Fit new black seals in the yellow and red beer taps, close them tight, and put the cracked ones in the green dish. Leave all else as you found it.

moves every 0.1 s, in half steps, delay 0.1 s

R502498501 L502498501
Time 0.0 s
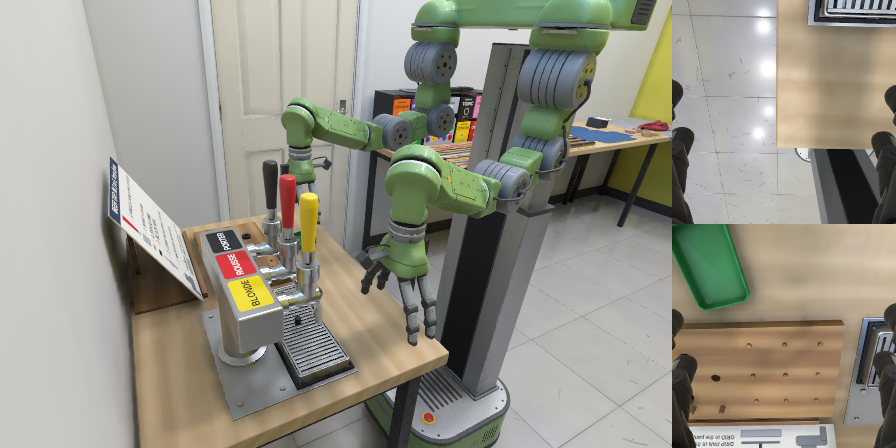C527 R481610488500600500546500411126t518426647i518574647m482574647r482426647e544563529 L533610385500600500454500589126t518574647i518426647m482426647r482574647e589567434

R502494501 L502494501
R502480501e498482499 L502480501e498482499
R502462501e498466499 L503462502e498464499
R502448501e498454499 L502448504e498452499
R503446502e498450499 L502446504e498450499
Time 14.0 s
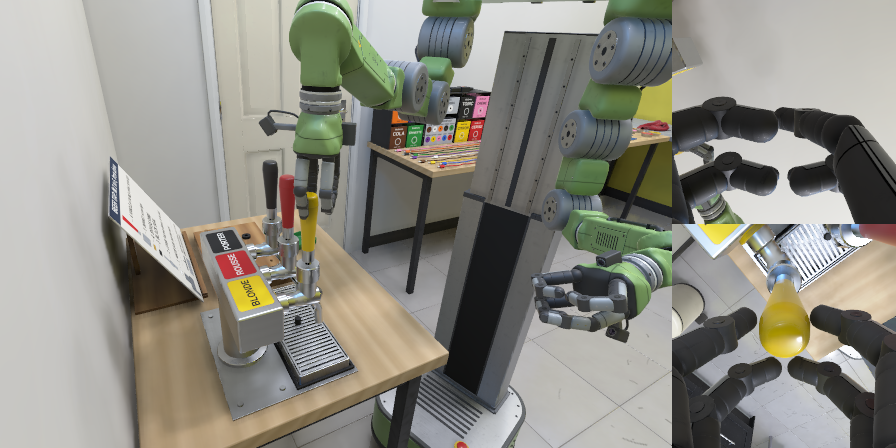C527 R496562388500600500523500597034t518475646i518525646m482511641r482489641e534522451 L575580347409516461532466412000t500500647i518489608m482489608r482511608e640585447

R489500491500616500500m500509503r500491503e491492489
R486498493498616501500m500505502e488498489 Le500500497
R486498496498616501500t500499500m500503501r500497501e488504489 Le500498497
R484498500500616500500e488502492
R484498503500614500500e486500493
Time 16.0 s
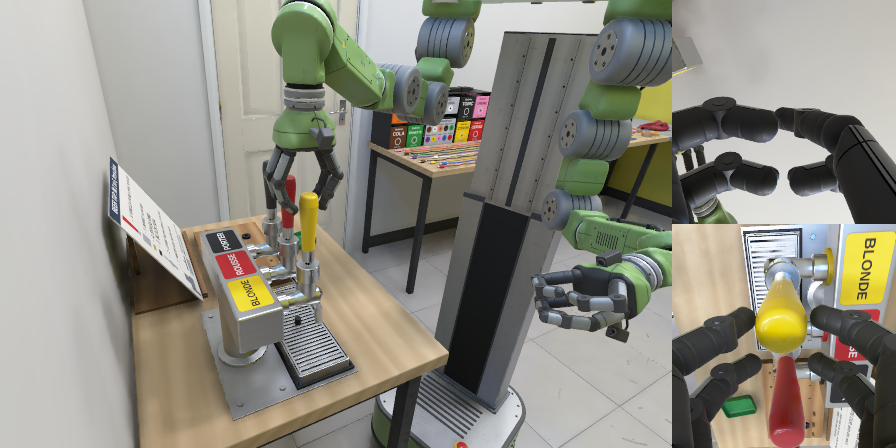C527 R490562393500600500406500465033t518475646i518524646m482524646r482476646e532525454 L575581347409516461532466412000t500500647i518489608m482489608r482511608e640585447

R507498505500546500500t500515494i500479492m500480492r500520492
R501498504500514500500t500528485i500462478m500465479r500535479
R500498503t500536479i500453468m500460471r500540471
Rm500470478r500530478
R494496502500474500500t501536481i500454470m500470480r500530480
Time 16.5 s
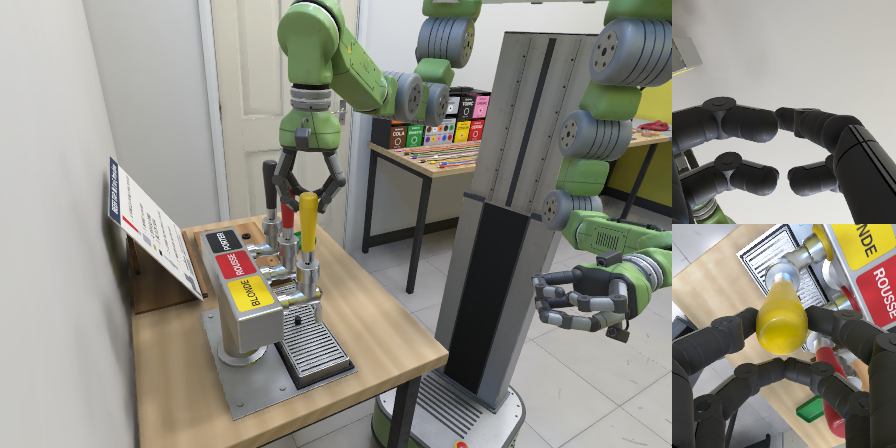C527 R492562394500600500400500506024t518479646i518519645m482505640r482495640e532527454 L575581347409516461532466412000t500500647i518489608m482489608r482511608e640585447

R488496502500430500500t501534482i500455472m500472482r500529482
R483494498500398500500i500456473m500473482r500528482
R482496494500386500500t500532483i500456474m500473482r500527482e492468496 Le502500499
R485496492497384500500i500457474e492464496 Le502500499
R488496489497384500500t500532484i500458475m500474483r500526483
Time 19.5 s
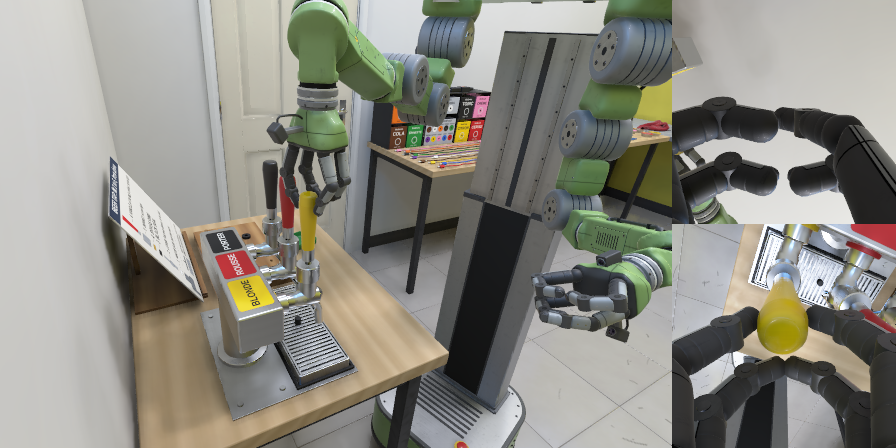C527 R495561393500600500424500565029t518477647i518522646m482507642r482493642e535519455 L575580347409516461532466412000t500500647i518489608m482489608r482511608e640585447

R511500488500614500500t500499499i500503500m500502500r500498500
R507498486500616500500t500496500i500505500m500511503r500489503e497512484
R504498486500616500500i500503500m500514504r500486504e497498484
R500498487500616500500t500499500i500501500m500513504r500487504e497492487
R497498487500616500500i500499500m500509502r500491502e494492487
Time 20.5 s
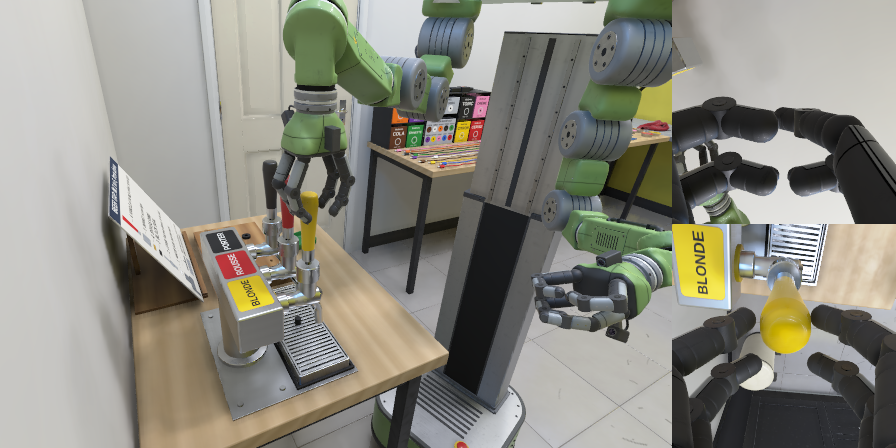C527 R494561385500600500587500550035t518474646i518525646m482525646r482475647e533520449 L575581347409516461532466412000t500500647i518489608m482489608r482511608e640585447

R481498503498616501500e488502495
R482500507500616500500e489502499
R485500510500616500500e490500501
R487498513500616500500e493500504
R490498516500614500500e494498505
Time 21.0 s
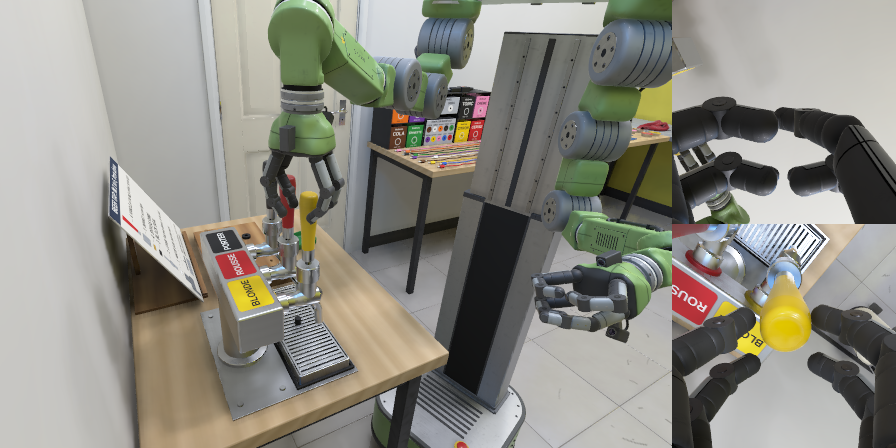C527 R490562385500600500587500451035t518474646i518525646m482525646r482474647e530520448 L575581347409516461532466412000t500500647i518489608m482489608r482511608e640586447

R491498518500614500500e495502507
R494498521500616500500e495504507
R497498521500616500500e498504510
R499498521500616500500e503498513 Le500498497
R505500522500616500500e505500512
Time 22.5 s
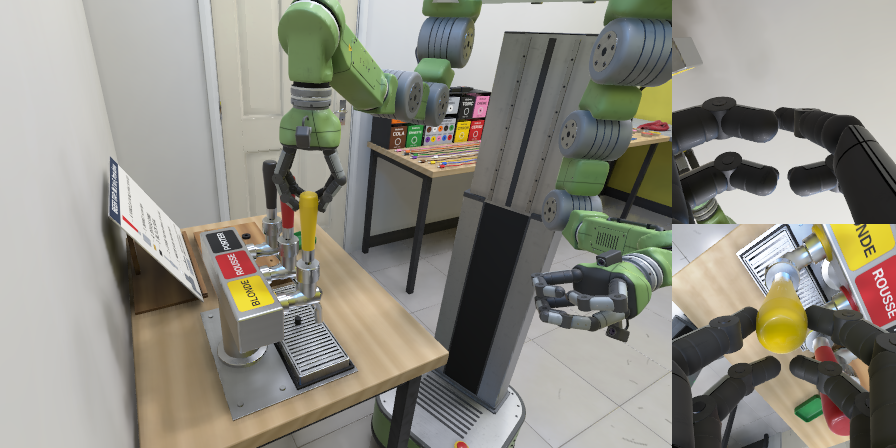C527 R492562394500600500400500505025t518479646i518520646m482506641r482494640e532527454 L575580347409516461532466412000t500500647i518489608m482489608r482511608e640585447

R496496501500474500500t500531485i500459477m500475485r500524486
R490496501500430500500
R485496497500398500500
R483496496499386498500
R485496492499384498500e492466496 Le502500499
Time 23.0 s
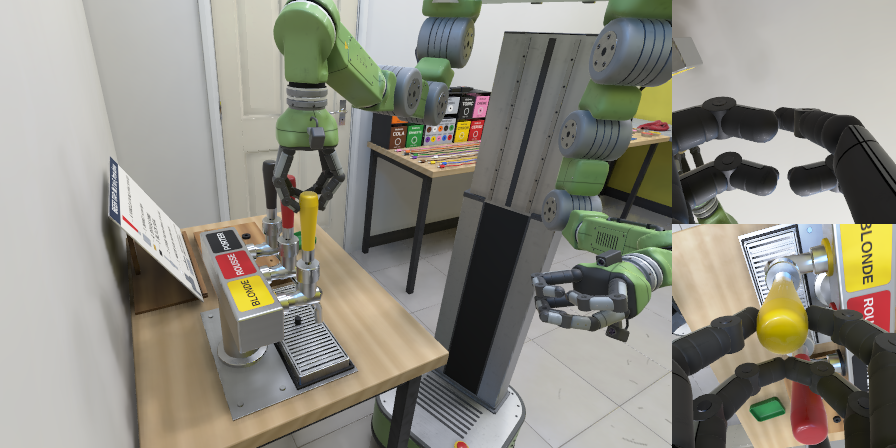C527 R490562393500600500407500464024t518479645i518519645m482505641r482495640e532524454 L575580347409516461532466412000t500500647i518489608m482489608r482511608e640585447

R488496489498384501500e495464494 Le499500498
R493496488498384501500e494472490
R496496485498384501500e493482485
R498496486500384500500e493490485
R501496486500386500500e496492485
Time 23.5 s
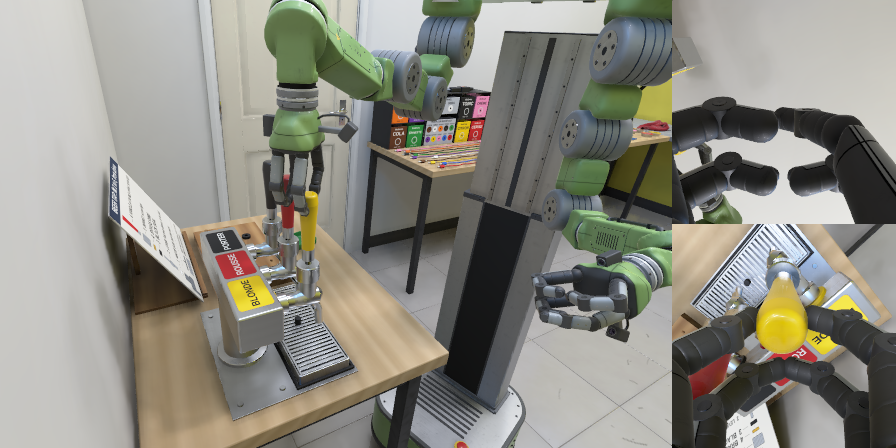C527 R488562390500600500483500401024t519479646i518519646m482505641r482495641e530517452 L575580347409516461532466412000t500500647i518489608m482489608r482511608e640585447

R504496486499386498500e497492487
R508496488499384498500e499492490
R512496490498384501500e502496490
R515496493498384501500e506500492
R515496496500384500500i501458475r500524484e507500496
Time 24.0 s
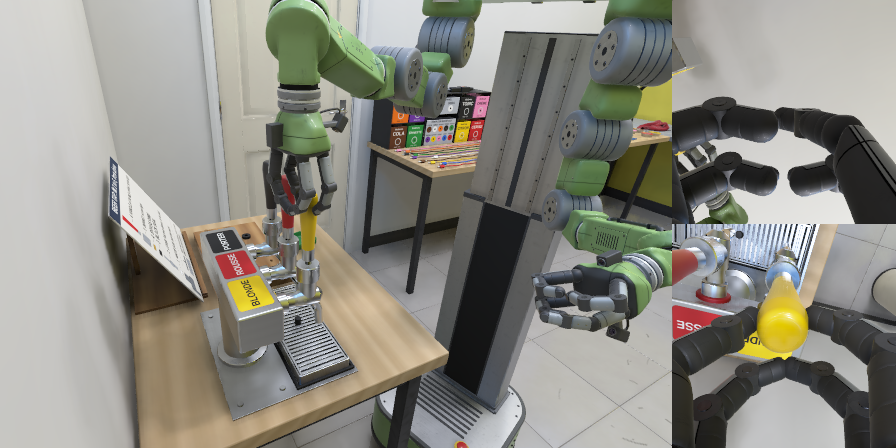C527 R489562386500600500576500435024t519480646i518520646m482505641r482495641e530516449 L575580347409516461532466412000t500500647i518489608m482489608r482511608e640585447

R517496499500384500500e507500496
R517496502500384500500e508502501
R516496507500384500500e508506504
R516496510500384500500e509506505
R513496513498384501500e508504506
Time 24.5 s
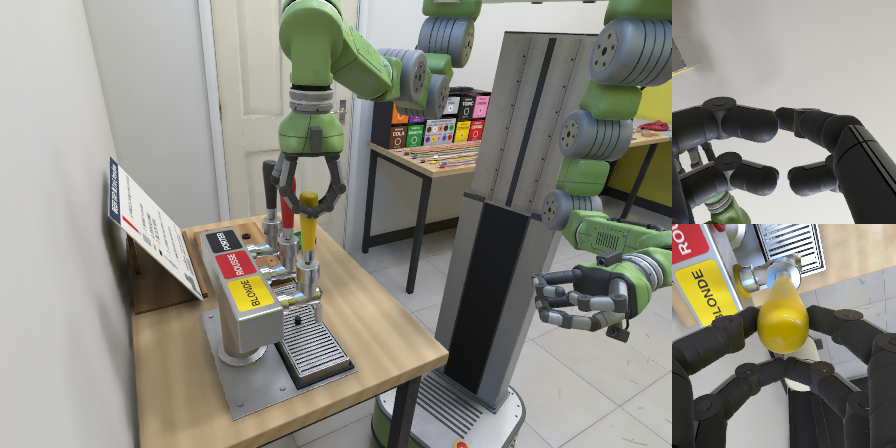C527 R494561385501600500595500531024t519480646i518520646m482505641r482495640e533517449 L575580347409516461532466412000t500500647i518489608m482489608r482511608e640585447

R510496515498384501500e508504509
R510496518500384500500i501458475e506506510
R505496519500384500500e506502510 Le500502497
R501496520498384501500i501458475e505500512
R498496520498384501500i501458475e502502512
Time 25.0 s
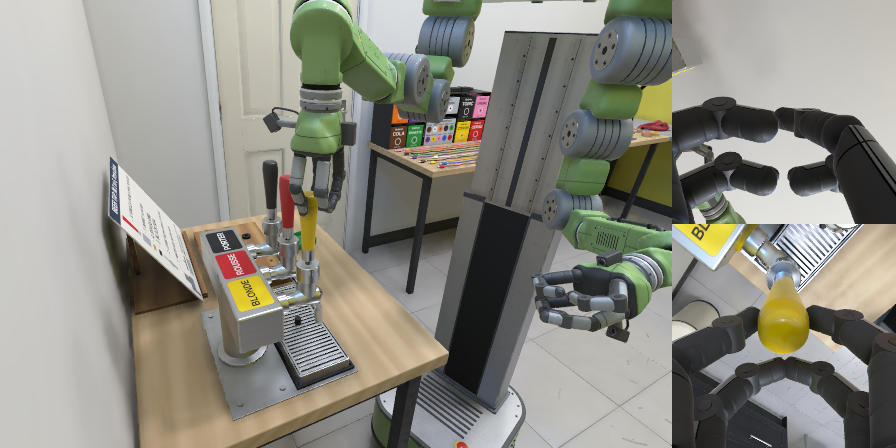C527 R497561388501600500513500599024t518480645i518520646m482505641r482495640e535519453 L575580347409516461532466412000t500500647i518489608m482489608r482511608e640585447

R495496519498384501500i501458475e498504510
R491496518500382500500t500516494i501476490m500487493r500513493e496502508
R487496516500384500500t500501500i500499500m500499500r500501500e496496508 Le500502500
Rt500499500i500501500m500501500r500499500
R503498500498520501500t500499500i500501500m500501500r500499500
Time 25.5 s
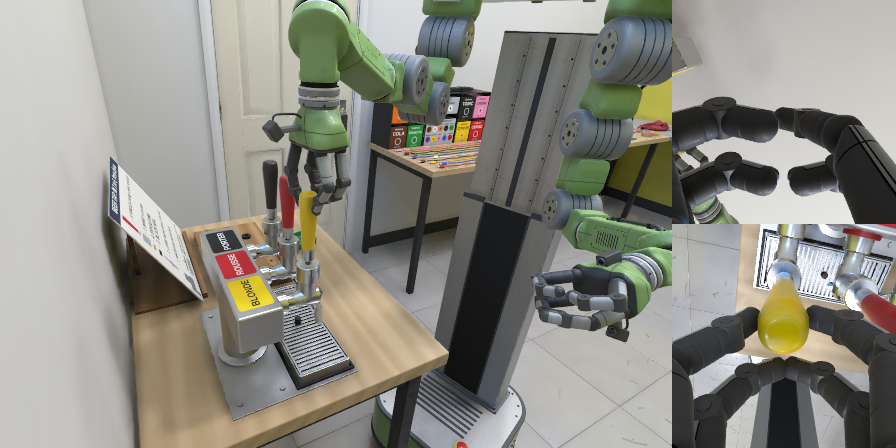C527 R495561392501600500428500569026t518479646i518521646m482506641r482495641e535519455 L575580347409516461532466412000t500500647i518489608m482489608r482511608e640585447

R509498492500588500500t500499500i500501500m500501500r500499500
R511500488500614500500t500498500i500502500m500502500r500498500
R507500486500616500500t500497500i500503500m500502500r500497500e497512484
R505500488500616500500t500499500r500498500e497500484
R501498486500616500500t500501500e496492485
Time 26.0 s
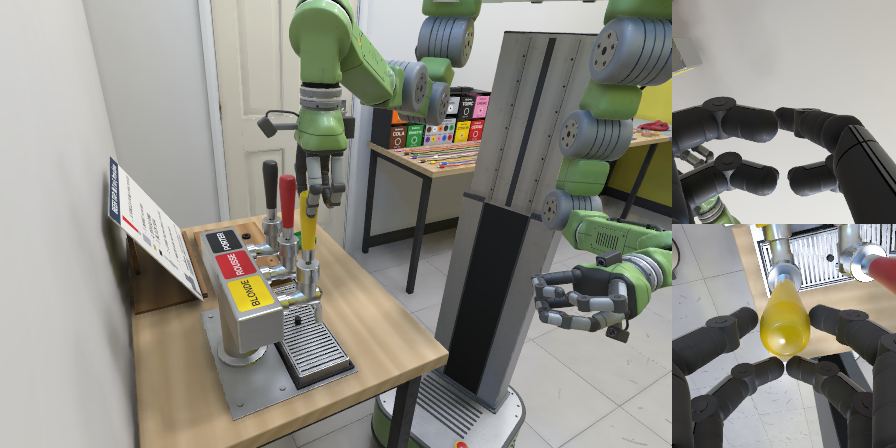C527 R496561390500600500480500598033t518475646i518524647m482509642r482492641e535522453 L575580347409516461532466412000t500500647i518489608m482489608r482511608e640585447

R497496487500616500500i500500499m500510503r500491503e494490487
R493498488500616500500t501500500i500499500m500512503r500488504e493490488
R489500491500616500500t500499500i500500501m500512503r500488504e490494488
R486500493500616500500m500508502r500492502e488498486 Le500502497
R486498496500616500500r500495501e489498491
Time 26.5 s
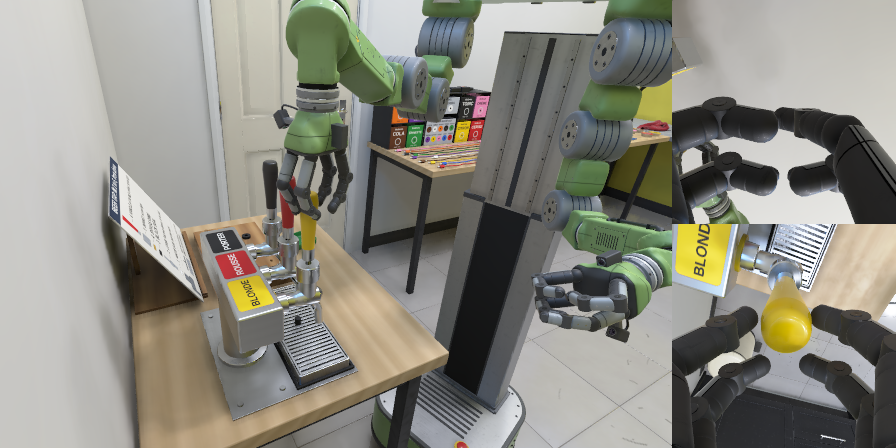C527 R495561385500600500580500559034t519475646i518525647m482521645r482479645e533520449 L575581347409516461532466412000t500500647i518489608m482489608r482511608e640586447

R485496497500616500500m500503501e488500492 Le500498497
R484498503500616500500r500498501e488502495
R484498506500616500500t500499500i500500499e487504497 Le500498497
R485500510500616500500e490504501
R485498513500616500500e491500502
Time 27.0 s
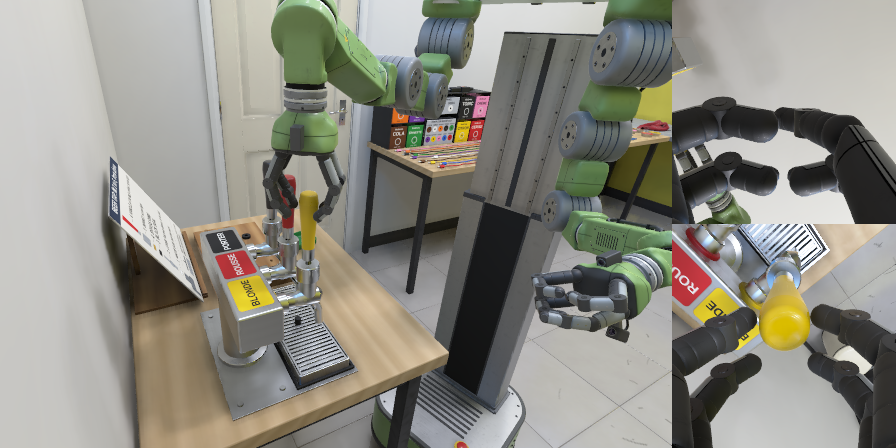C527 R491561385501600500596499471034t518475646i518525647m482525646r482475647e530520448 L575580347409516461532466412000t500500647i518489608m482489608r482511608e640586447

R487498516500614500500e494502505
R491498518500614500500e495502507
R494500521501616502500e496502508
R497498521501616502500e500498513 Le500498497
R502498522500616500500e502500512
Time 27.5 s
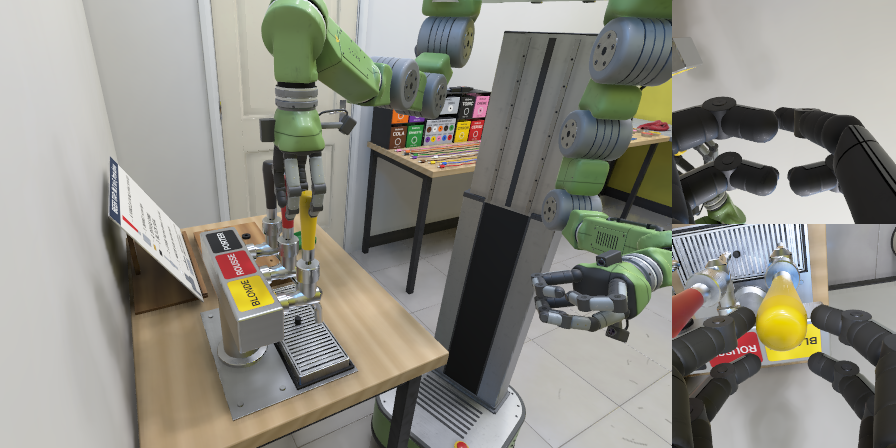C527 R488561388500600500515500401035t518474646i518525646m482525646r482475647e529520450 L575580347409516461532466412000t500500647i518489608m482489608r482511608e640585447

R505500522500616500500e503502513 Le500502497
R508498519500616500500e503504510
R511498517500616500500e506504510
R514498514500616500500e506512508
R516500513500616500500t500505500i500495500m500495500r500506500e507516505
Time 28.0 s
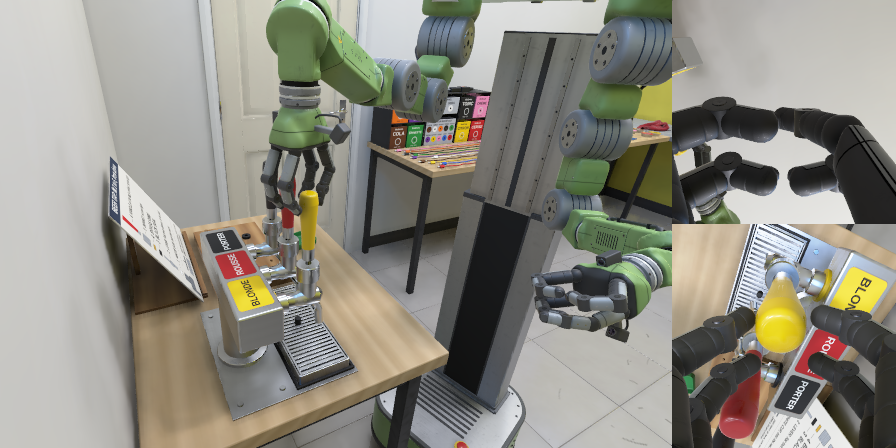C527 R489561392500600500430500429035t518474646i518525646m482525646r482475647e531521453 L575580347409516461532466412000t500500647i518489608m482489608r482511608e640585447

R518500509500614500500t500511500i500489500m500490500r500511500e506524501 Le500504497
R514496504500590500500t500504499i500494499m500494499r500507498
R508498504500548500500t500512495i500483493m500483493r500517492
Rt500523489i500468483m500471484r500529484
Rt500529485i500461477m500466479r500533480
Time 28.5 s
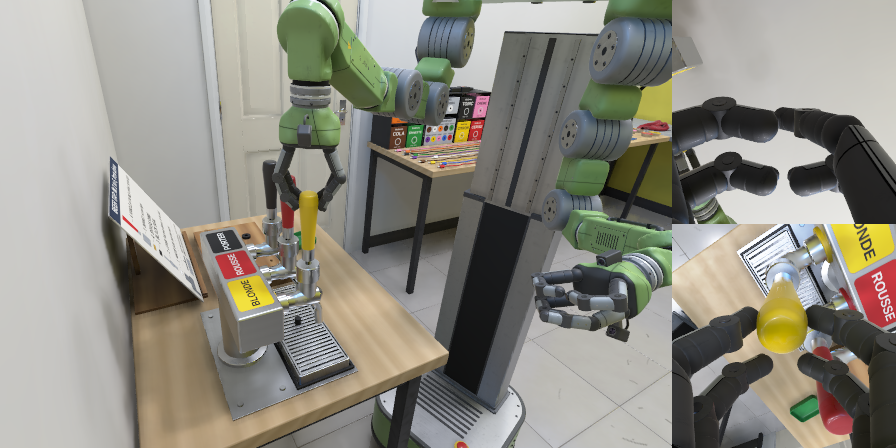C527 R492561394500600500400500503027t518478646i518520646m482515645r482486644e532526454 L575580347409516461532466412000t500500647i518489608m482489608r482511608e640585447

Rm500477486r500523486
R497496503500474500500t501531484i500459476m500475485r500525485
R490496501500428500500t501531485
R485496497499394498500
R485496494499382498500
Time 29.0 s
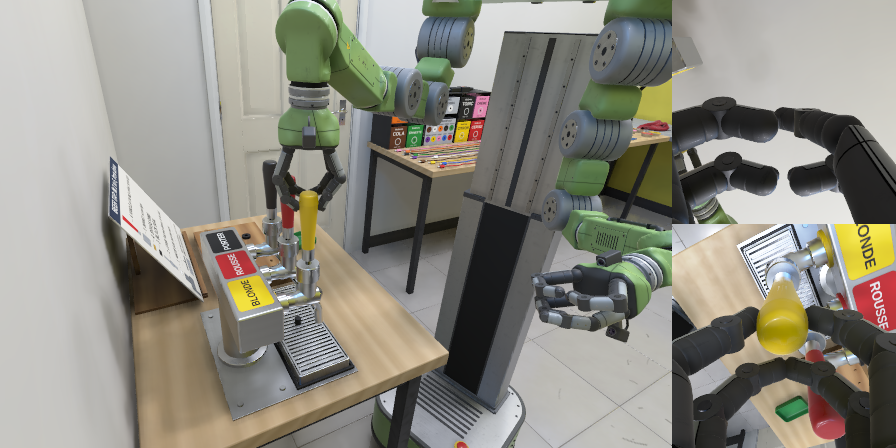C527 R491561393500600501402500482024t519480646i518520645m482506641r482496640e532525454 L575580347409516461532466412000t500500647i518489608m482489608r482511608e640585447

R487496490497380500500e493466495 Le499500496
R490496488498380501500
R493496488498382501500
R496496485498382501500e494484487
R500496484499380498500e494490487
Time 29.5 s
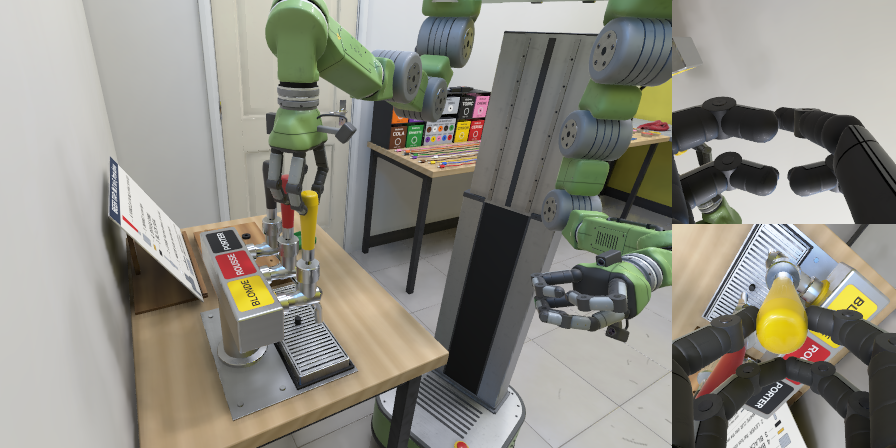C527 R488561390500600500468500405024t519479646i518519645m482506641r482496640e530517452 L575580347409516461532466412000t500500647i518489608m482489608r482511608e640585447

R503496485499380498500e496494485
R507496486500380500500e498498486 Le500500497
R511496488498380501500e502498490
R512496490498380501500e504498492
R516496494500380500500e505498493
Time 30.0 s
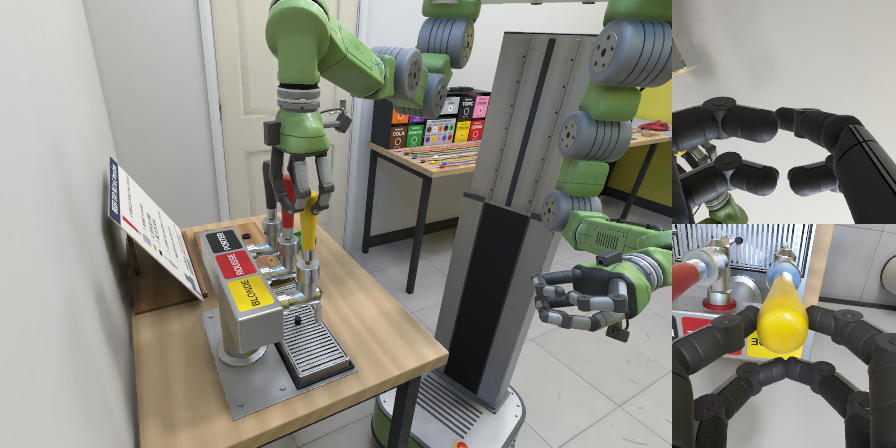C527 R489561386500600500575500434024t519480646i518520645m482506641r482496640e531516449 L575580347409516461532466412000t500500647i518489608m482489608r482511608e640585447

R516496497500382500500e506500495
R518496500500382500500e507500499
R519498505500380500500e510504502
R519498510500380500500e508506504
R516498513500380500500e508506506
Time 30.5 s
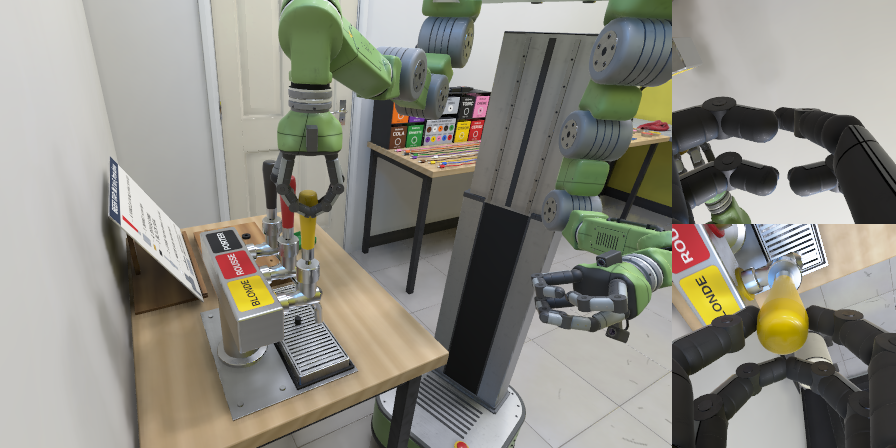C527 R493561384500600500597500523024t519480646i518520645m482506641r482496640e533516449 L575580347409516461532466412000t500500647i518489608m482489608r482511608e640585447

R514498517500380500500e506508508
R513498518500380500500e505508509
R508498519500380500500t499530485i501458476m500474484e506506510
R504498520500380500500i501458476e503504510
R499500521500380500500i501458476e502504512
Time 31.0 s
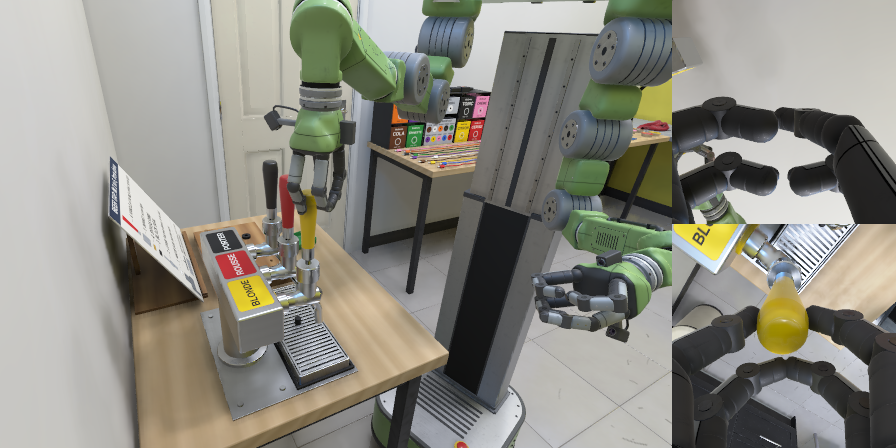C527 R496561388500600500527500596024t519480646i518520645m482506641r482496640e535518452 L575580347409516461532466412000t500500647i518489608m482489608r482511608e640585447

R500494518500404500500i502458476e499502508
R501484510500450500500i501458476
R501478504i501458476
R501476502i501458476
R500478503i501458476
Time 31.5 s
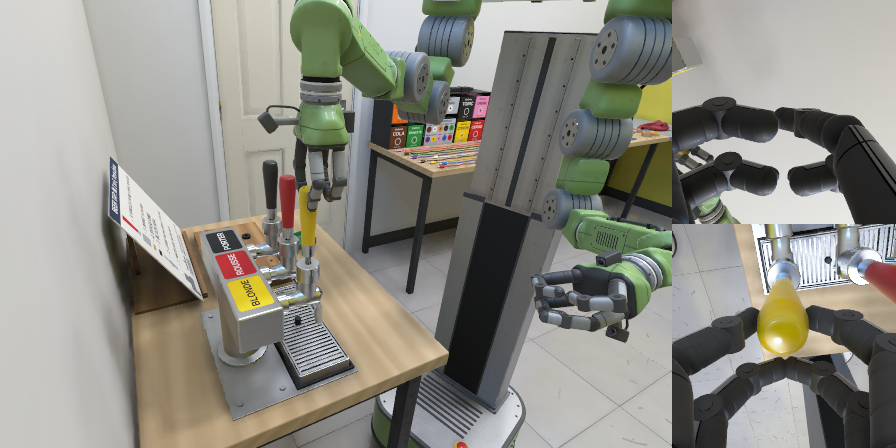C527 R496559391500600500464500593024t518480646i518520645m482505641r482496641e535517454 L575580347409516461532466412000t500500647i518489608m482489608r482511608e640585447

R501480504i501458476
R501484504i501458476
Ri501458476
Ri501458476
Ri501458476
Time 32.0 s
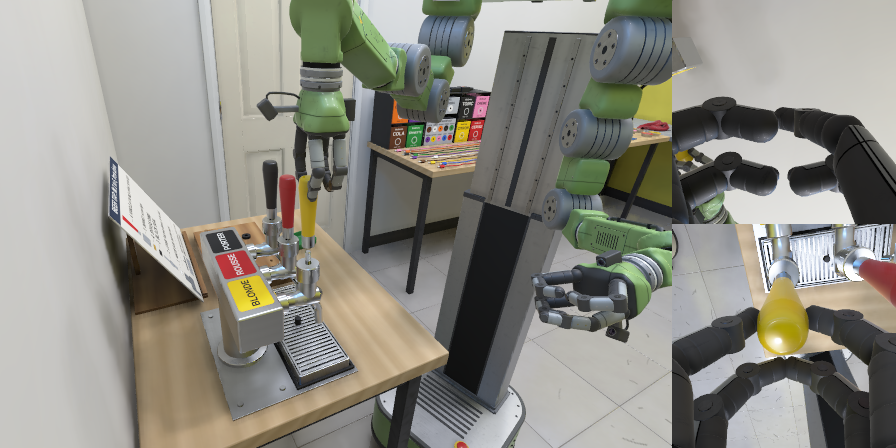C527 R496555391500600500464500593024t518480646i518520645m482505641r482496641e535514454 L575580347409516461532466412000t500500647i518489608m482489608r482511608e640585447

Ri501458476
R505494509498508501500i501458476
R511486519498522501500i501458476
R519484536500540500500i501458476
R525490552500556500500i501458476
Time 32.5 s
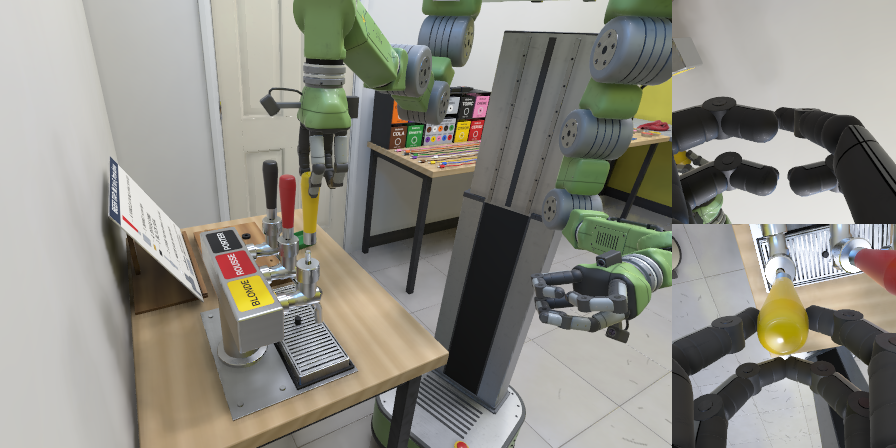C527 R497553393500600500474500597024t518480646i518520645m482505641r482496641e536515455 L575581347409516461532466412000t500500647i518489608m482489608r482511608e640585447

R529508567500574500500i501458476
R530532577502592499500i501458476
R525556580502604499500i501458475
R520574580502610499500i501458475
R513584578502612499500i501458476
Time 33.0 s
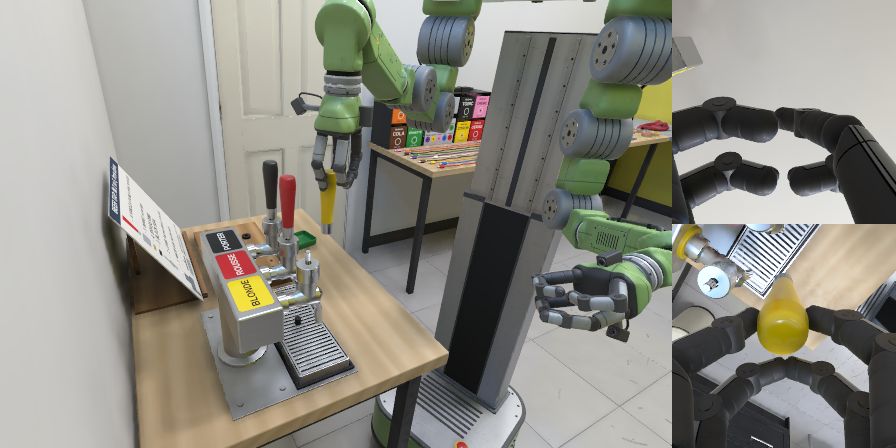C527 R505563412499600499555501583024t518480646i518520645m482505641r482496641e545529472 L575580347409516461532466412000t500500647i518489608m482489608r482511608e640585447

R507588577502614499500
R499592577502614499500
R493592579502612499500e519582554 Le500502500
R485594582502612499500e519570554 Le500504500
R480594582502612499500e522558555 Le500502500
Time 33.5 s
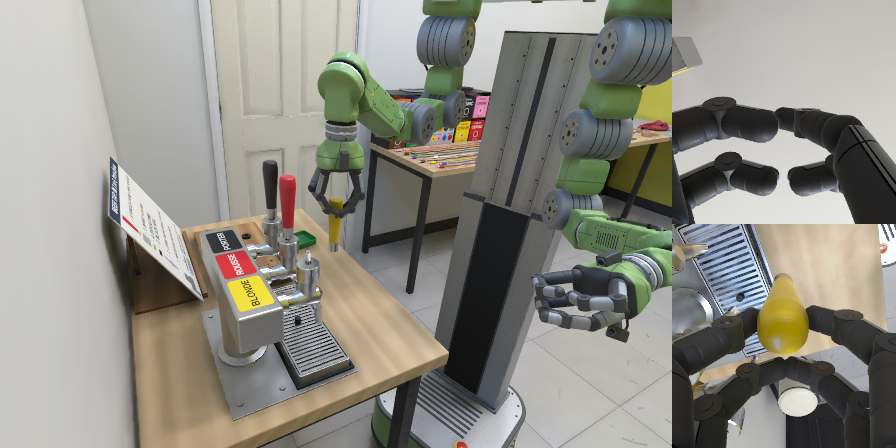C527 R504584429500600499600500508024t518480646i518520645m482505641r482496641e549547484 L575580347409516461532466412000t500500647i518489608m482489608r482511608e640585447

R476592580502610499500e522548552
R475590576502604499500e517552543 Le500504497
R480584566500594500500
R482572554501582502500
R487568537501562502500
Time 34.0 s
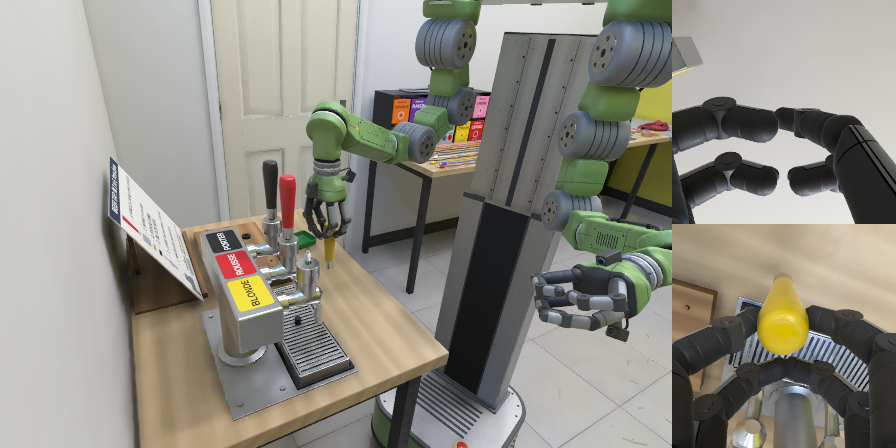C527 R499607448500600499568499426024t518480646i518520645m482505641r482496641e554562496 L575580347409516461532466412000t500500647i518489608m482489608r482511608e640586447

R493564519500540500500
R499558508500520500500
R501544504
R501530502
R501518502
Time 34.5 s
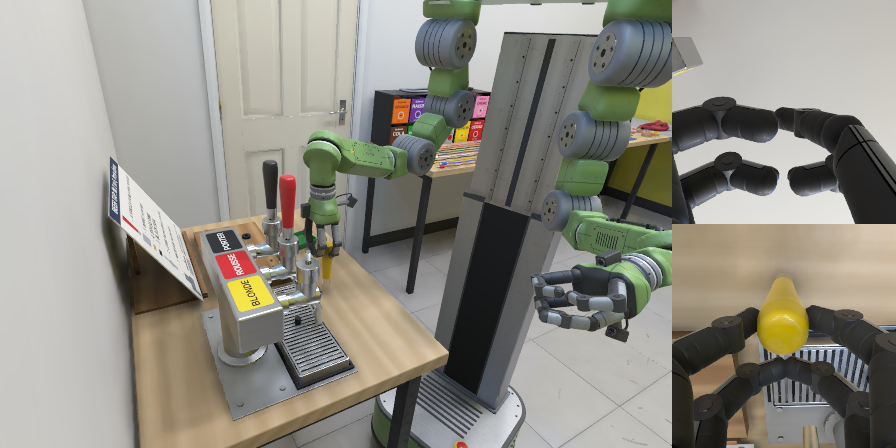C527 R497622452500600500547500412024t518480646i518520645m482505641r482496641e556571499 L575580347409516461532466412000t500500647i518489608m482489608r482511608e640586447

R501510502
R501508502
R503508500
R501510502
R501506502
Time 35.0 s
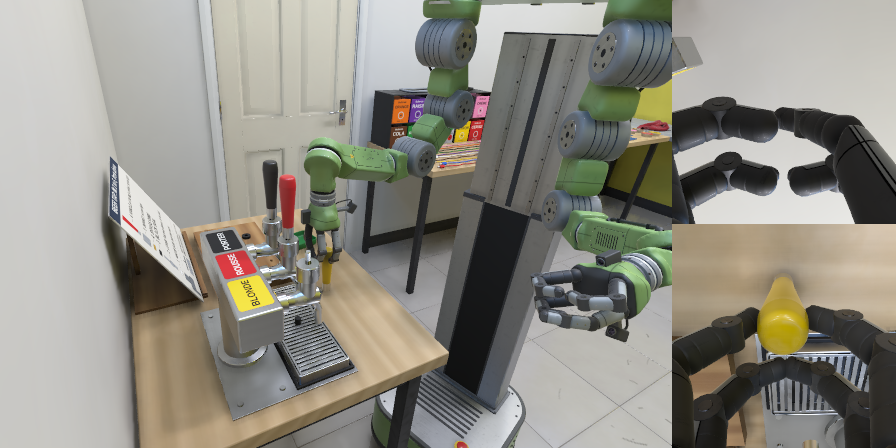C527 R497625451500600500547500412024t518480646i518520645m482505641r482496641e557572499 L575580347409516461532466412000t500500647i518489608m482489608r482511608e640586447

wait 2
Rt500516494i500477491m500486493r500513493
Rt500499500i500499500m500499500r500501500
Ri500501500m500501500r500499500
R501498502t500499500i500501500m500501500r500499500
R501488502t500499500i500501500m500501500r500499500
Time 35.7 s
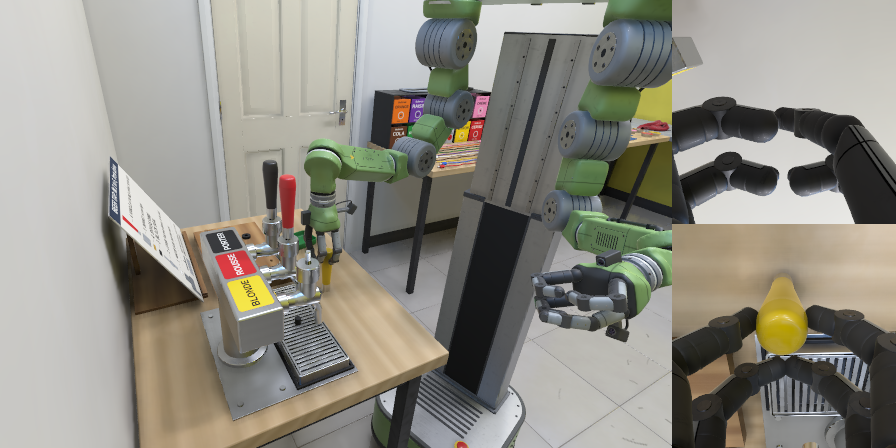C527 R497625452500600500547500412028t518477646i518521646m482507642r482494642e557572499 L575580347409516461532466412000t500500647i518489608m482489608r482511608e640586447

R501476502t500498500i500502500m500502500r500498500
R500458503t500491500i500509500m500515502r500484502
R501446502500502500500t500496500i500504500m500512503r500487503
R502434496500514500500t500494500i500507500m500516503r500483503
R504428486500528500500i500503500m500512502r500488502
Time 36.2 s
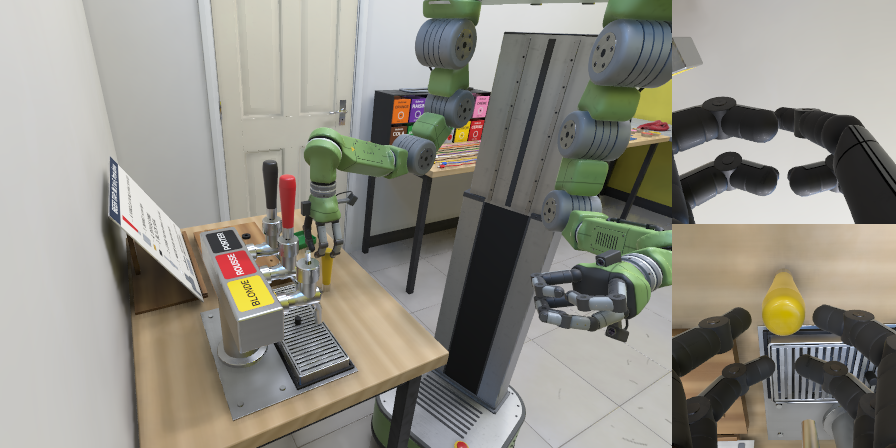C527 R497618452500600500546500411041t518471646i518528646m482518644r482483643e556570499 L575580347409516461532466412000t500500647i518489608m482489608r482511608e640586447

R510422465502544499500t500499500r500491502
R515418443502554499500m500505501r500495501e479446465 Le500498500
R518416428500562500500m500503501r500497501e478434458 Le501498502
R520418421499564498500e480432454 Le499498498
R522422417499566498500e478434448 Le500502500
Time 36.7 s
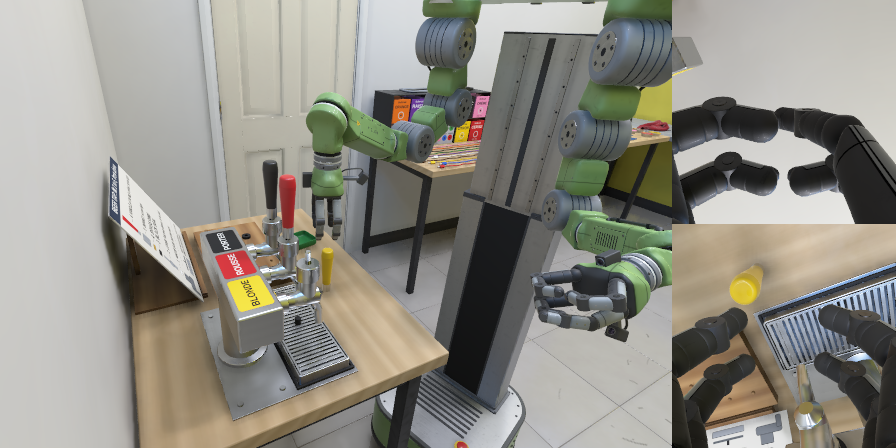C527 R499598441500600500509500400045t518469646i518531646m482530646r482470646e552559492 L575580347409516461532466412000t500500647i518489608m482489608r482511608e640585447

R519426414500566500500e478434443 Le498502501
R513432409500566500500e476434437 Le500502500
R506436407497566500500e471438428
R492448403497566500500e468442425 Le500498500
R479462403498564501500e462450420
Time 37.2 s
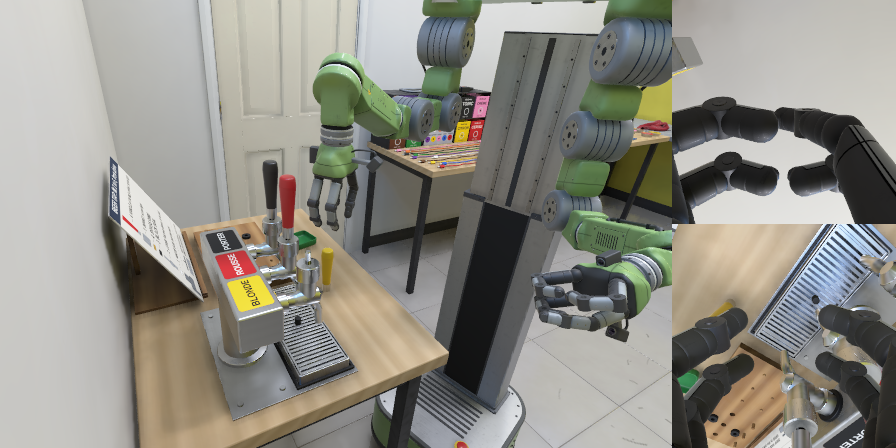C527 R503580418500600500452501412045t518469646i518531646m482531647r482470647e546542477 L575580347409516461532466412000t500500647i518489608m482489608r482511608e640585447

R466480416498556501500e460464427
R458492431498550501500e458482434 Le500500500
R458504449497542500500
R461506462496532501500
R471510480496522501500
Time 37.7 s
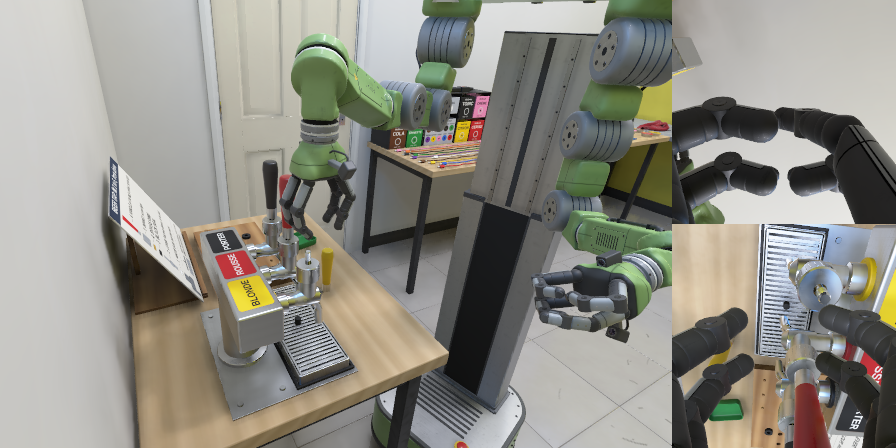C527 R494575396501600501415501448045t518469646i518531646m482531647r482469647e534532457 L575581347409516461532466412000t500500647i518489608m482489608r482511608e640585447

R480508491498514501500
R489506499
R496502501498502501500
hold
hold
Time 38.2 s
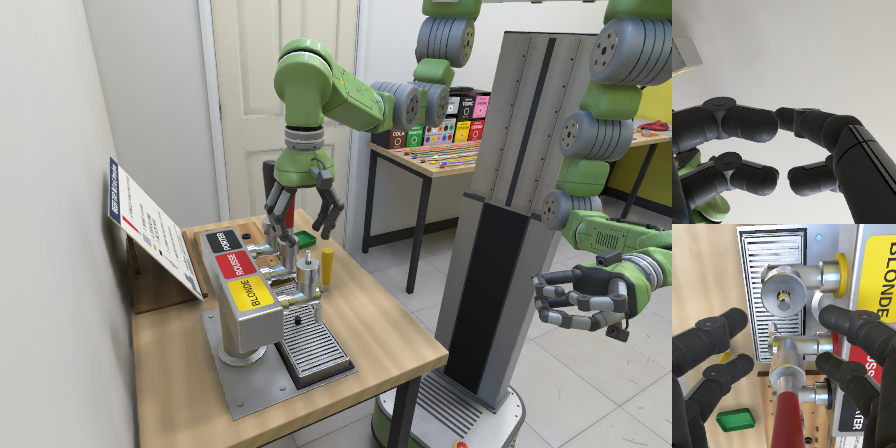C527 R490576393500600500410500455045t518469646i518531646m482531647r482469647e532533455 L575580347409516461532466412000t500500647i518489608m482489608r482511608e640585447

R501514504500504500500
R503530503500508500500
R503542503500512500500
R503540503498512501500
R504542505500512500500
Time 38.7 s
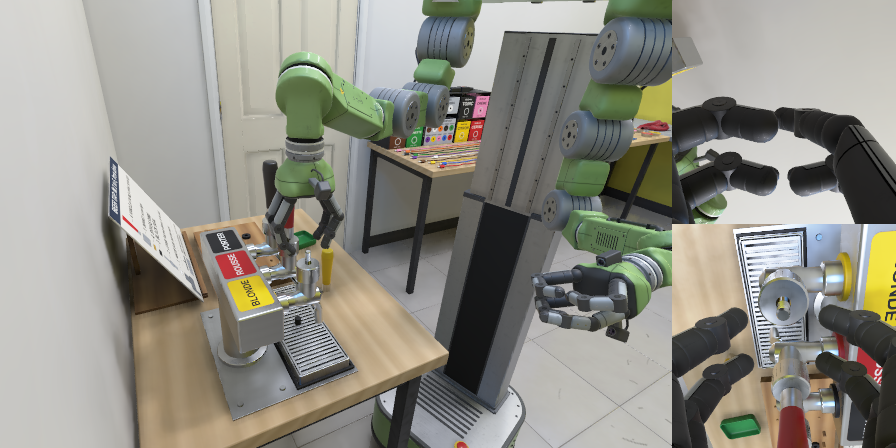C527 R491582393500600500408500460045t518469646i518531646m482531647r482469647e533537455 L575580347409516461532466412000t500500647i518489608m482489608r482511608e640585447

R504540505500512500500t500502500i500498500m500497500r500503500
R501530504500510500500t500508500i500492500m500491500r500508500
R501520504498506501500t500511500i500489500m500488500r500512500
R500508503t500502500i500499500m500498499r500502499
R501506504t500514495i500481494m500482493r500518493
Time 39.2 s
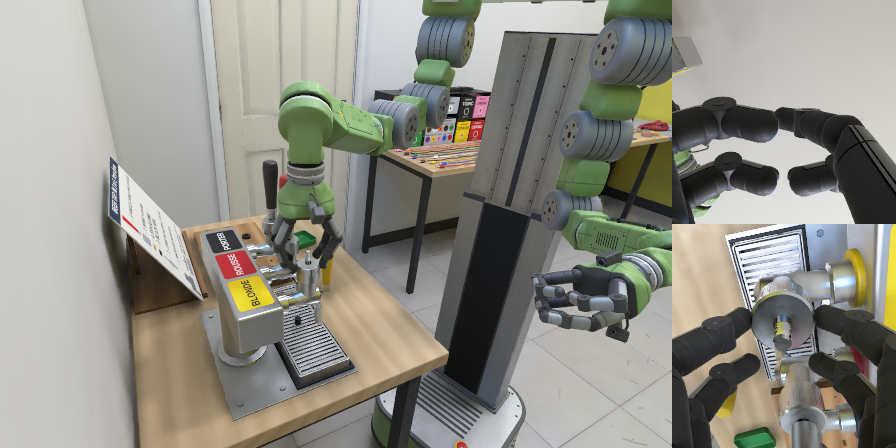C527 R491590393500600500405500468037t518473647i518526647m482523647r482476647e533543456 L575580347409516461532466412000t500500647i518489608m482489608r482511608e640585447

Rt501528487i500461480m500465480r500535481
Rt501536480i500450468m500456470r500544471
R498500501500494500500i500451470m500472481r500528481
R493498498500456500500t500538480i500448468m500471481r500529481
R489498493500412500500
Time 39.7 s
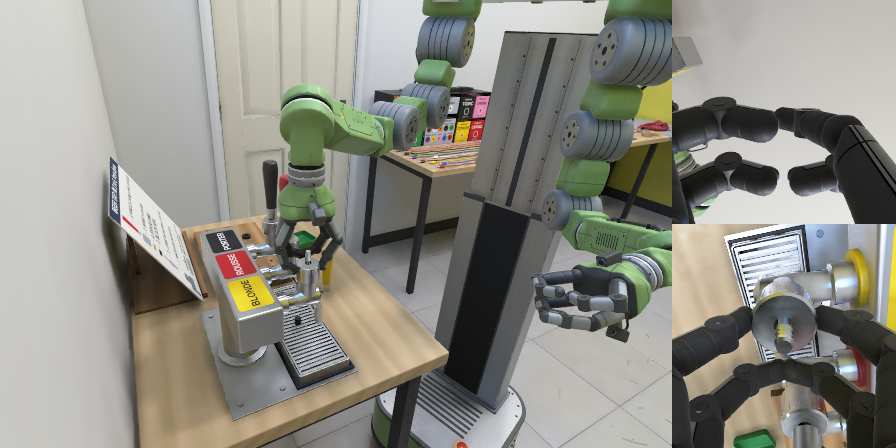C527 R491591393500600500406500465033t519476645i518525645m482505638r482495639e533543456 L575580347409516461532466412000t500500647i518489608m482489608r482511608e640585447

R487498490500388500500e491466489 Le499502498
R488498486500382500500e488464486
R493498485500382500500e491466486 Le500500500
R497498484500384500500e494470484
R500498484498384501500e496470485 Le500500500
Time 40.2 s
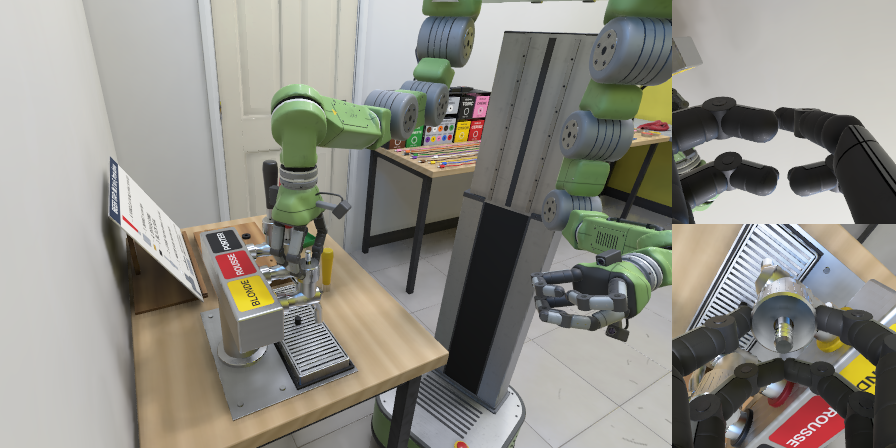C527 R488591391500600500467500406033t519476645i518525645m482505639r482495640e531536454 L575580347409516461532466412000t500500647i518489608m482489608r482511608e640585447

R504498483498384501500
R507498484498384501500e500484487
R511498485500384500500e498490486
R514498488500384500500e502496490
R516498492500384500500e505498493
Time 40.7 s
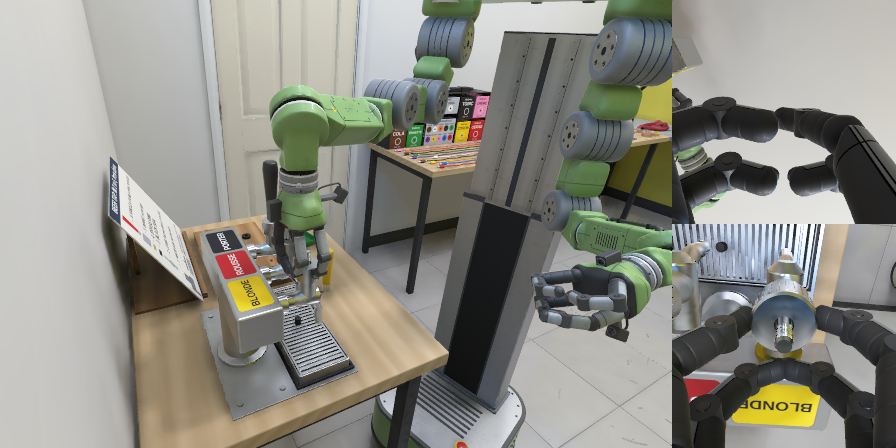C527 R489591386500600500564500423033t519476645i518525645m482505639r482495640e531531451 L575580347409516461532466412000t500500647i518489608m482489608r482511608e640586447

R519498495500384500500e507502496
R519498497500384500500e509502498
R520498502499384498500i501448468m500470479r500530479e510506502
R519498505497384500500t499538481i501448468e509508505
R518498509498384501500i502448468e511504509 Le500498500
